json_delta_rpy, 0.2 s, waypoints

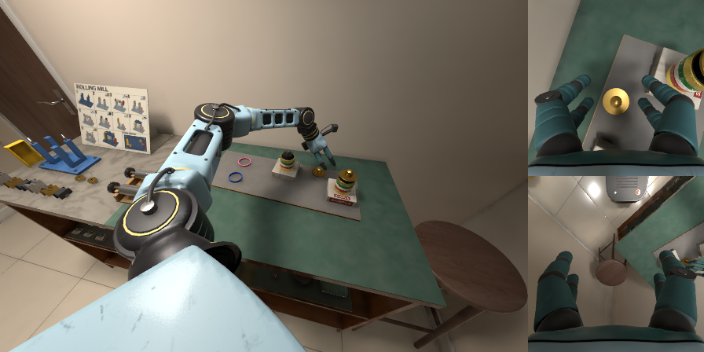R 395 -114 471, 0 0 -100, 0 100 0, 112, tips 19 -66 131, 19 66 131, -19 66 131, -19 -66 131. L 645 377 87, 48 -32 -81, -56 -83 0, 67, tips 18 42 131, 19 -42 131, -19 -42 131, -19 42 131. Base. Head 54 44. Camera 102 68 535, 43 58 -69, 80 -59 0

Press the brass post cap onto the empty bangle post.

{"right": {"position": {"x": -0.3, "y": 0.4, "z": 0.1}}, "left": {"position": {"x": 0.0, "y": 0.0, "z": -30.0}, "rotation": {"roll": 0.1, "pitch": 0.0, "yaw": -0.4}, "grip": 0.37, "thumb": {"thumb_x": 0.0, "thumb_y": -14.0, "thumb_z": 0.1}, "index": {"index_x": 0.0, "index_y": 13.5, "index_z": 0.1}, "middle": {"middle_x": 0.0, "middle_y": 13.5, "middle_z": 0.1}, "ring": {"ring_x": 0.0, "ring_y": -13.5, "ring_z": 0.1}}, "head": {"pan": -0.3, "tilt": -0.2}}
